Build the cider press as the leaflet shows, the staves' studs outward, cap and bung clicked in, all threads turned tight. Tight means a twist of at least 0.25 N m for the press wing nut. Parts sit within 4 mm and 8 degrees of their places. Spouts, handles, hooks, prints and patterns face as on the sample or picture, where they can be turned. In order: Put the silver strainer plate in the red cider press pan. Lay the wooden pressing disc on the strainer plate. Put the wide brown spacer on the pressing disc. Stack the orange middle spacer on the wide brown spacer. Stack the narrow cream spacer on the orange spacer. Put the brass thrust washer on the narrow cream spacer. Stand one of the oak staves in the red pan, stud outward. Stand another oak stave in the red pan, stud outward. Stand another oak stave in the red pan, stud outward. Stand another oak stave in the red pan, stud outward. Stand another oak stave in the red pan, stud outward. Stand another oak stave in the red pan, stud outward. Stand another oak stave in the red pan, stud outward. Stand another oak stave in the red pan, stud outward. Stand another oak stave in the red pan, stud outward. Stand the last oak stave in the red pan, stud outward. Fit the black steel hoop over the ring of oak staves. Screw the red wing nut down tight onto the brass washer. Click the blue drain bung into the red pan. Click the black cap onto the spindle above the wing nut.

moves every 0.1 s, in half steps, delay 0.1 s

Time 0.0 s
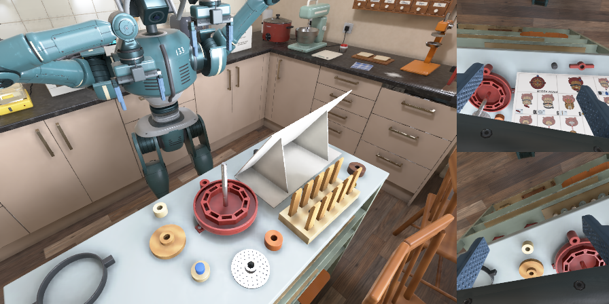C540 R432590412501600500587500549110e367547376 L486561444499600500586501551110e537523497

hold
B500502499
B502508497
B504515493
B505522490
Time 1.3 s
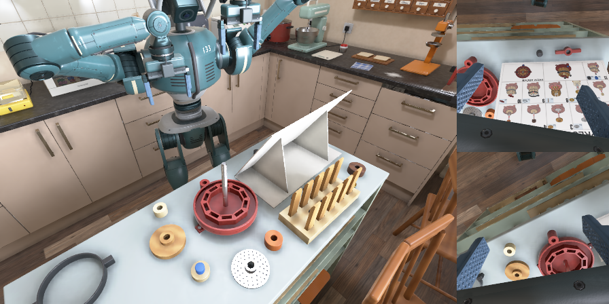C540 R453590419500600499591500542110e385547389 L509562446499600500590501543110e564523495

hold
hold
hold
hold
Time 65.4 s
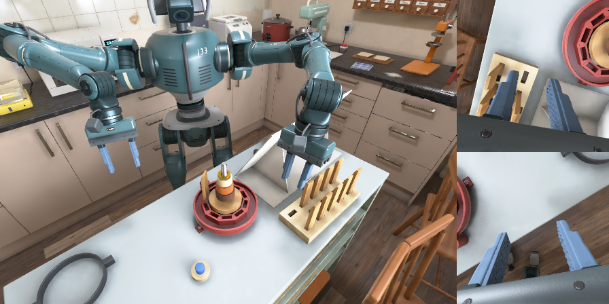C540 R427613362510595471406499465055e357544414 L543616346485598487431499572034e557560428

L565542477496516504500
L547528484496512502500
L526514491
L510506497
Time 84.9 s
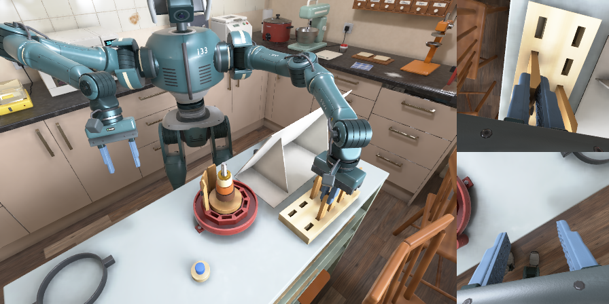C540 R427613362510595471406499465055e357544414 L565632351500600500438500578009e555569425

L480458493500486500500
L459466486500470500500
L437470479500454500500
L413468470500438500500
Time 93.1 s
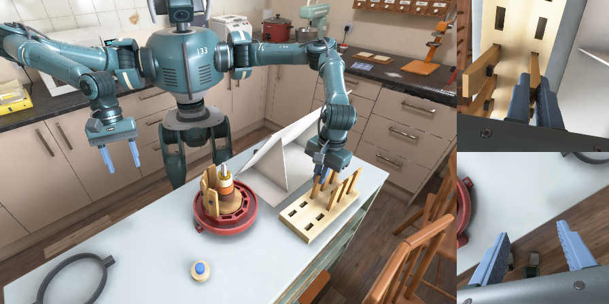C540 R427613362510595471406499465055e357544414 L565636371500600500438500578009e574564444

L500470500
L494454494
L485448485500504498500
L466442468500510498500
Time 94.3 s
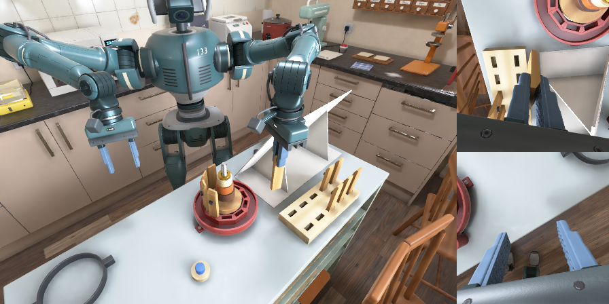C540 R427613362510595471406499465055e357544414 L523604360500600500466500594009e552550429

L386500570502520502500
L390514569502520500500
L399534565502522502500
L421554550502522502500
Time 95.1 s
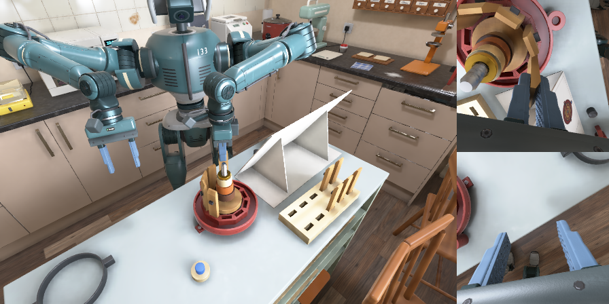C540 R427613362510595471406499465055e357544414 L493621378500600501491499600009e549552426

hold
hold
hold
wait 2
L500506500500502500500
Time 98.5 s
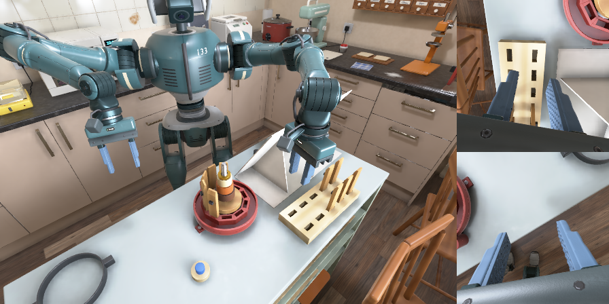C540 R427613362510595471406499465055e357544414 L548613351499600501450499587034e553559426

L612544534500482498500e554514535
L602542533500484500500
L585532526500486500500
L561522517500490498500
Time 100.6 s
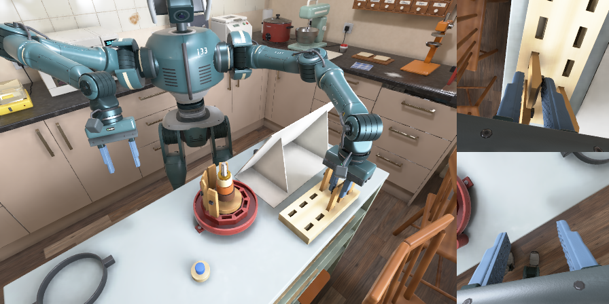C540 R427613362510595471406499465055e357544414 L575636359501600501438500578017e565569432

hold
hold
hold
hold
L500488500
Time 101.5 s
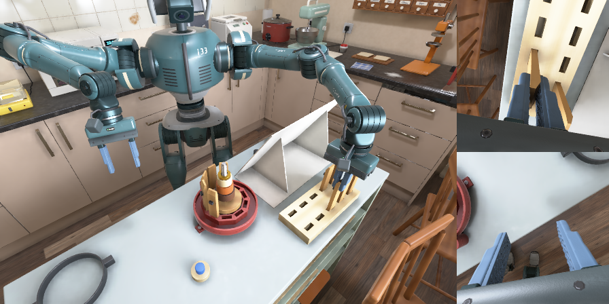C540 R427613362510595471406499465055e357544414 L574628359501600500434500575009e565566433

L442472491502448500500
L424476488500430500500
L415476488500420500500e475470487
L413476488500416502500e469468482
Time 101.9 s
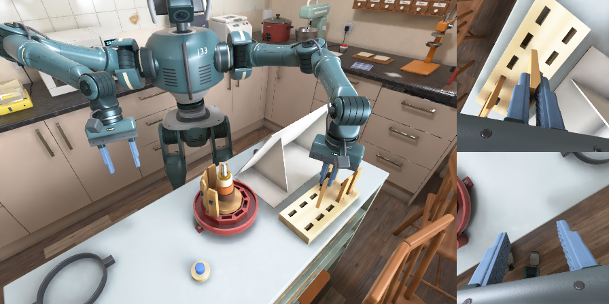C540 R427613362510595471406499465055e357544414 L559623357501600501407500536009e561560431

L411476488500414502500
L411478488500414500500
L411482488500414500500
L411486486500414502500
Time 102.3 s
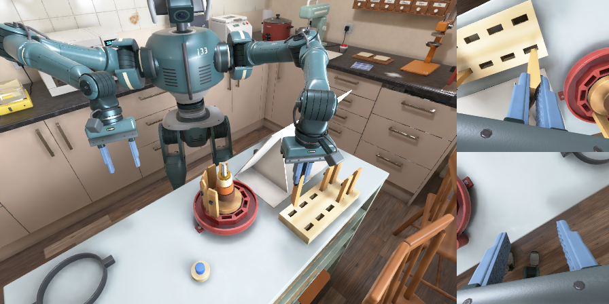C540 R427613362510595471406499465055e357544414 L539618354500600500403500474009e553555427

L409494487500416502500
L409498487500414500500
L409502485500414500500
L409504485500414502500
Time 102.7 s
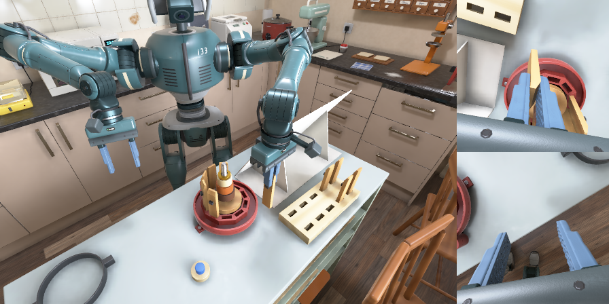C540 R427613362510595471406499465055e357544414 L519617351500600500438500422009e542553422

L409506485500414502500
L413508488500420500500
L420508488500428500500
L440514491500444500500
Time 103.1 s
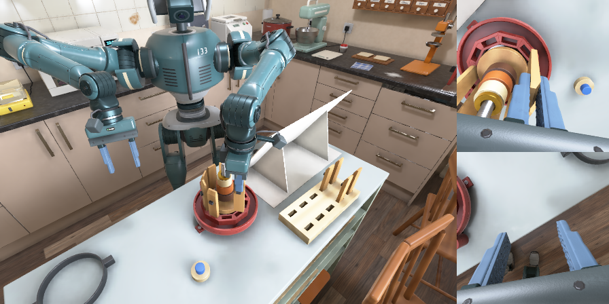C540 R427613362510595471406499465055e357544414 L501619348500600500492500400009e529554417

L468524494500468500500
L488526497498486500500
hold
L500502502500498500500
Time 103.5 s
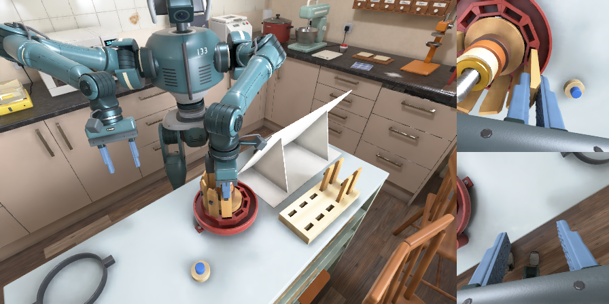C540 R427613362510595471406499465055e357544414 L496623347500600499508499400009e525555416

hold
hold
L500506502
L500512502502500502500
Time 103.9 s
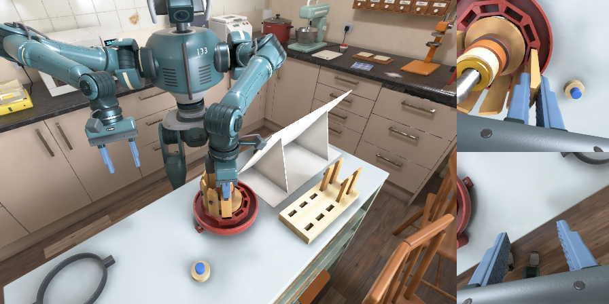C540 R427613362510595471406499465055e357544414 L496623348500600499508499400009e525555416

L500520502
L500524502
L500526502
L500524500
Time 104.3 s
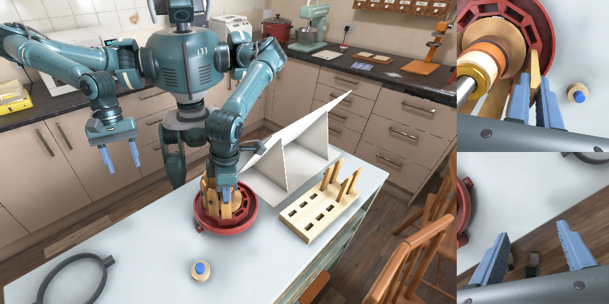C540 R427613362510595471406499465055e357544414 L496628348500600500508500400009e526558416

L500516500
hold
hold
hold
L500500500500500500512
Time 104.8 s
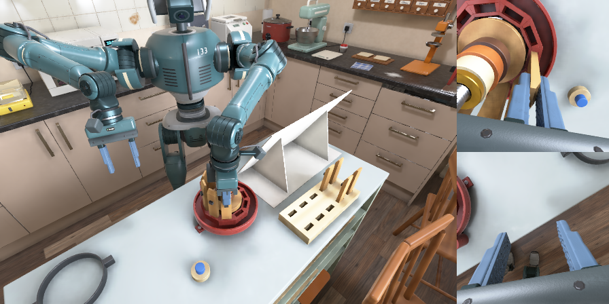C540 R427613362510595471406499465055e357544414 L496630348499600500508500400009e526559415

hold
hold
hold
L500488500
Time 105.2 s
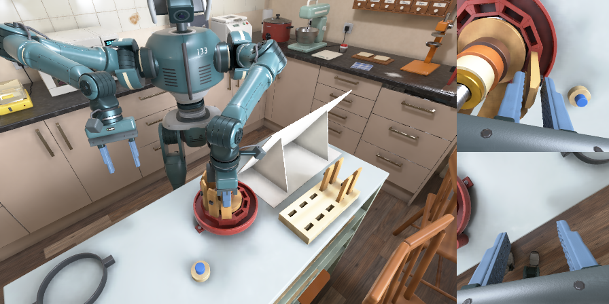C540 R427613362510595471406499465055e357544414 L496630348499600500508500400021e526559415

L500470500
L504456500500504500513
L514452503500512500500
L534460504500528500500
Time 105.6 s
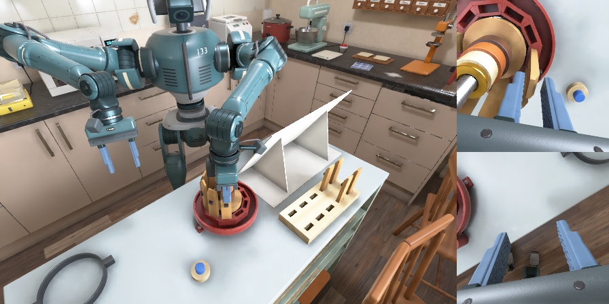C540 R427613362510595471406499465055e357544414 L497623348500600500506500400028e527555417

L558478505500548500500
L580486506500564500500
L594488507500576500500
L600486509500582500500
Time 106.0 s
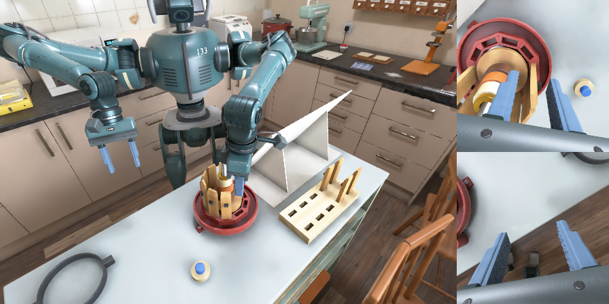C540 R427613362510595471406499465055e357544414 L510618349499600500468500405034e538554420

L600488511500584498500
L599490515500584498500
L595494521500584500500
L593500527500584500500e556500535
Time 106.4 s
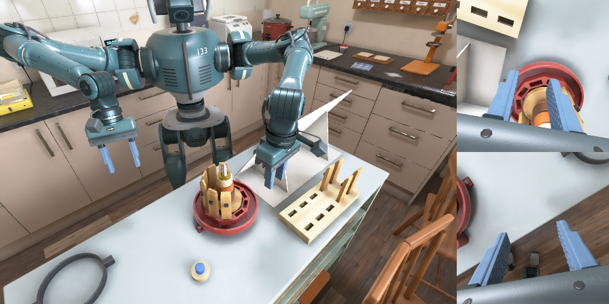C540 R427613362510595471406499465055e357544414 L532616352500600500419500442034e551555426

L588504534500584498500
L586508544500582498500
L584514552500584500500
L581518558500584500500
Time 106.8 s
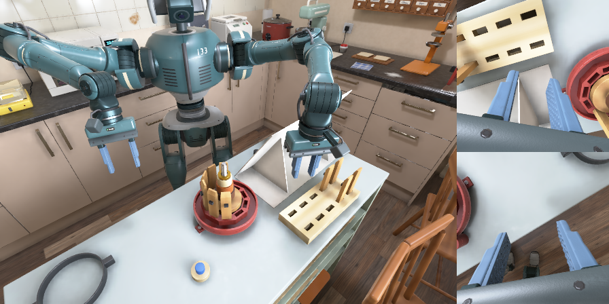C540 R427613362510595471406499465055e357544414 L551617360500600501400500500034e564556436

L579520560500584500500
L575520558500580500500
L569518554500574500500e543512556
L556516543500562500500e530506544
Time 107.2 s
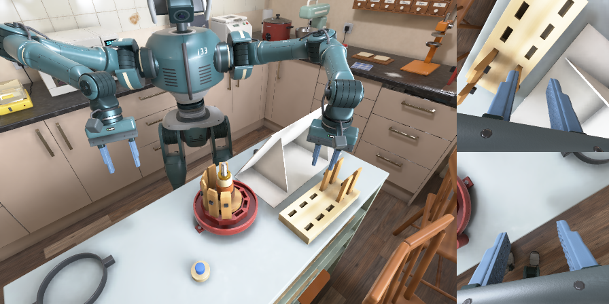C540 R427613362510595471406499465055e357544414 L568621373500600500418500557034e576559449

L541510530500544500500e521508529
L523506517502524500500
L508502506502510500500
hold
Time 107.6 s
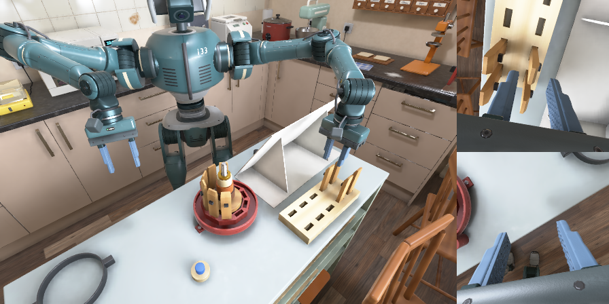C540 R427613362510595471406499465055e357544414 L576623379500600500437500577034e579560453

L500500500
hold
L500510500500500500488
L500526500
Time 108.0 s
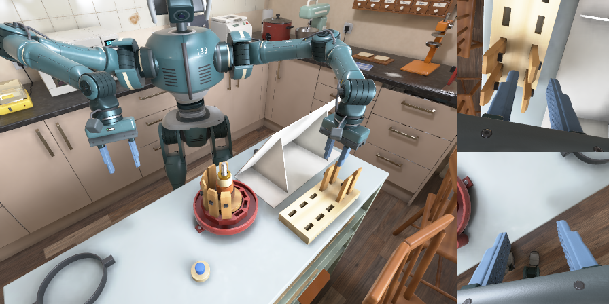C540 R427613362510595471406499465055e357544414 L576623379500600501438499578034e579561453

L500540500
L500546500
L500542500
L500534500
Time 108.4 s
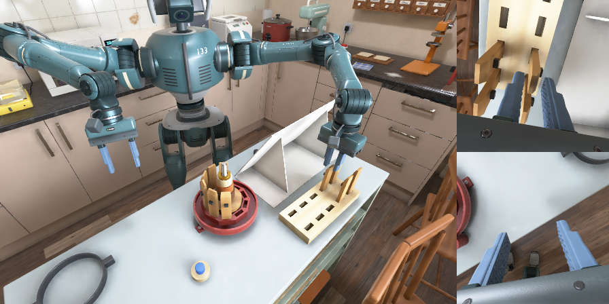C540 R427613362510595471406499465055e357544414 L576632379500600501438499578022e580564452

L500522500
hold
hold
hold
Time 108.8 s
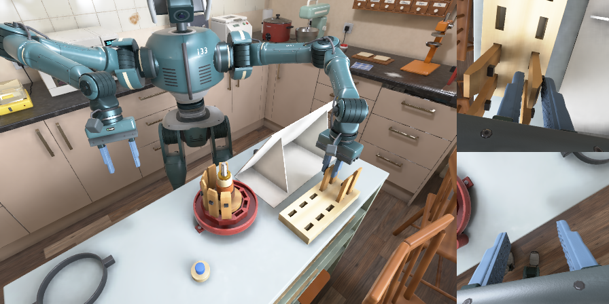C540 R427613362510595471406499465055e357544414 L576636379500600501438499578022e580565452

L500500500500500500478
hold
hold
hold
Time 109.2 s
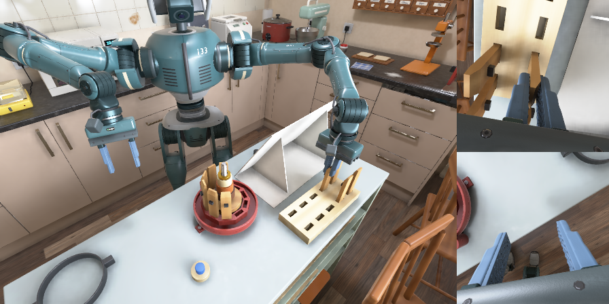C540 R427613362510595471406499465055e357544414 L576636379500600501438499578009e580565452

hold
hold
L500490500
L500470500
L496450494498502500500
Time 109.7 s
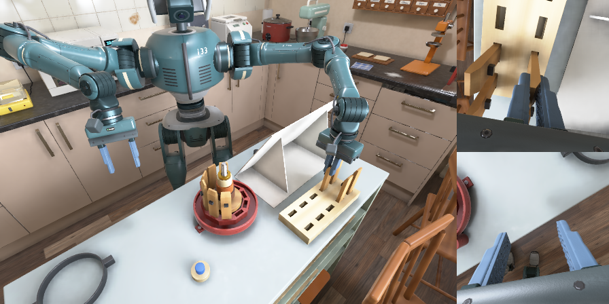C540 R427613362510595471406499465055e357544414 L576633379500600501438499578009e580564452

L489442481498508500500
L478436461500518498500
L467426436502530498500
L450422425500538500500e437468429
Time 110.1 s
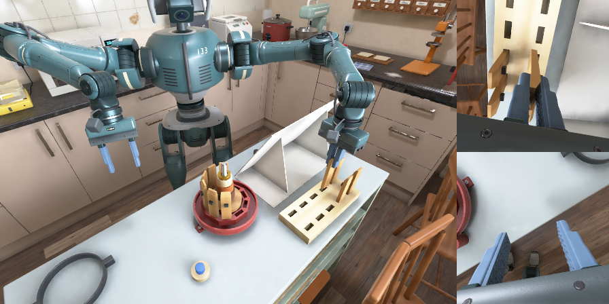C540 R427613362510595471406499465055e357544414 L573621373500600501446500584009e577561449

L430422424500546500500
L409432439500548500500
L386450460500550500500
L375470484500548500500
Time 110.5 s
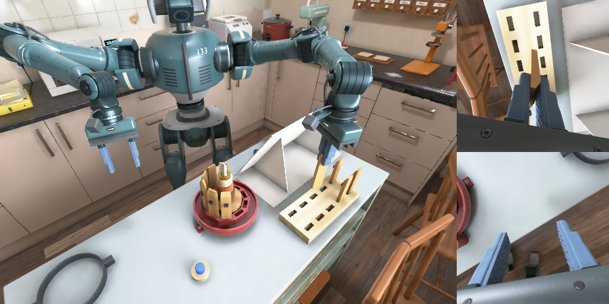C540 R427613362510595471406499465055e357544414 L552605358500600501481499598009e559554432

L368488503500546500500
L369506523500544500500e480484491
L376518544500546500500e492486500
L395532565502548502500e510494508
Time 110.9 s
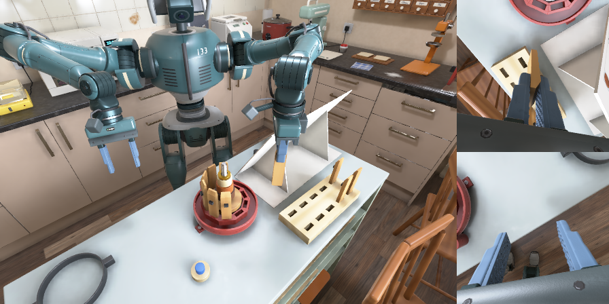C540 R427613362510595471406499465055e357544414 L524605362501600501516499599009e555551430

L418546586502548502500
L439552589502542502500
L460550578502534502500
L468540542502524502500
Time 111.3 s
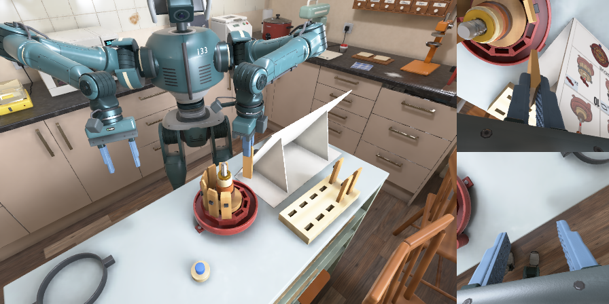C540 R427613362510595471406499465055e357544414 L510615380501600501546499589009e560552433

L464532498500514500500
L467528472500506500500
L477530473
L489524483
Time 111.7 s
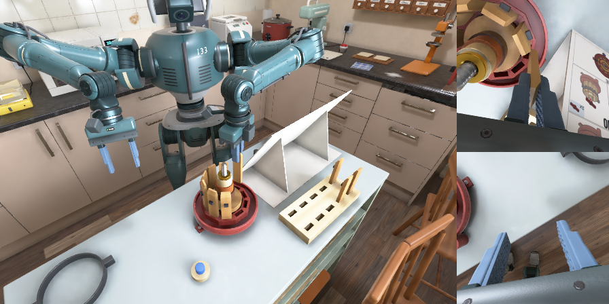C540 R427613362510595471406499465055e357544414 L503621377501600502552498585009e556555429

hold
L500502498
hold
hold
L500504502
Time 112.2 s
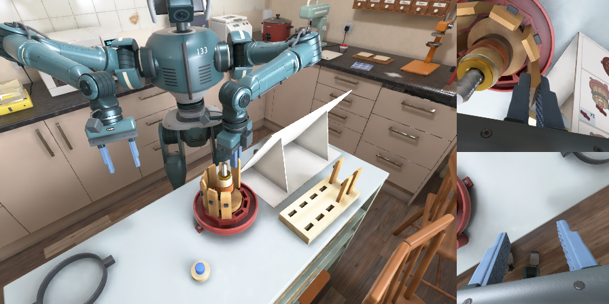C540 R427613362510595471406499465055e357544414 L503623376501600501552499585009e555556428

L500512504500500498500
L500520502
L500524500
L500526500
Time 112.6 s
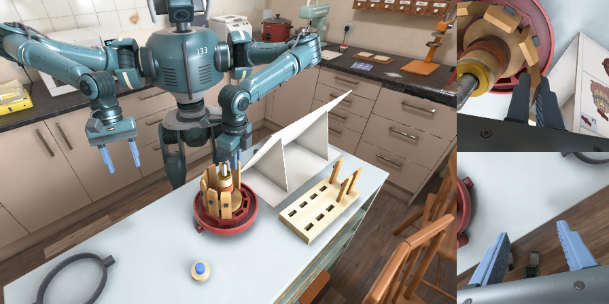C540 R427613362510595471406499465055e357544414 L503627377501600501552498585009e555558427

L500524500e498504498
L500516500
hold
hold
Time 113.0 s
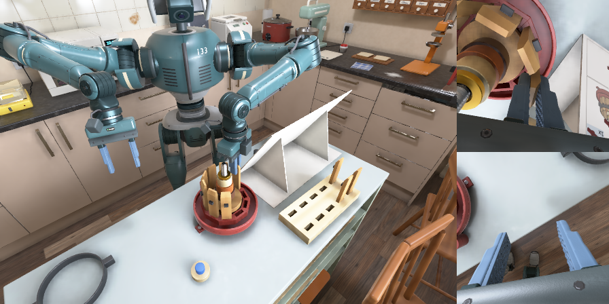C540 R427613362510595471406499465055e357544414 L503630377501600501552498585009e554558427

L500500500500500500512
hold
hold
hold
L500496500
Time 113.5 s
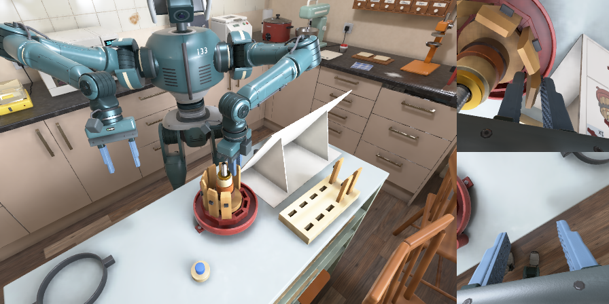C540 R427613362510595471406499465055e357544414 L503630377501600501552498585021e554559427

L500480500
L500460500500500500513
L500434500500494500500
L502412500500486500500
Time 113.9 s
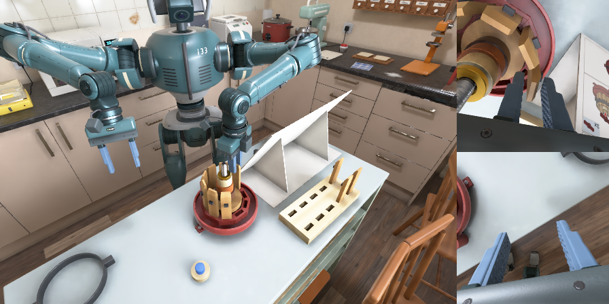C540 R427613362510595471406499465055e357544414 L503624377502600501552498585030e555555428

L504390498500476500500
L512380499500468500500e493444522
L534386496500460500500e501448528
L562402493500456500500e512462533
